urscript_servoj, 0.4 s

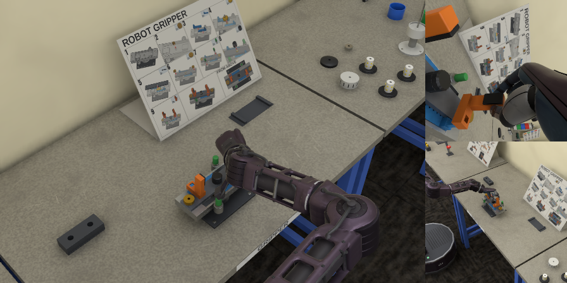R joints 74 96 -88 99 25 -44 42, 437 -608 129, 12 -62 -78, 94 -18 28, 1, tips 7 36 101, 13 60 106, 6 38 52, -9 36 47, -19 35 42. Torso joints 646. Base. Camera -135 96 1046, 48 -53 -70, -74 -68 0
servoj([1.2982, 1.6773, -1.5294, 1.7200, 0.4280, -0.7681, 0.7345])
rq_move(253)
set_thumb([0.007, 0.036, 0.101])
set_index([0.013, 0.060, 0.106])
set_middle([0.006, 0.038, 0.052])
set_ring([-0.009, 0.036, 0.047])
set_little([-0.019, 0.035, 0.042])
set_torso([0.646])
set_base([0.000, 0.000, 0.0000])

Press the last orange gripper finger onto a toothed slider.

servoj([1.2902, 1.6720, -1.5411, 1.7126, 0.4086, -0.7583, 0.7589])
rq_move(255)
set_thumb([0.018, 0.065, 0.083])
set_index([0.021, 0.018, 0.085])
set_middle([0.006, 0.038, 0.053])
set_little([-0.018, 0.035, 0.042])
set_base([0.000, 0.000, -0.0001])
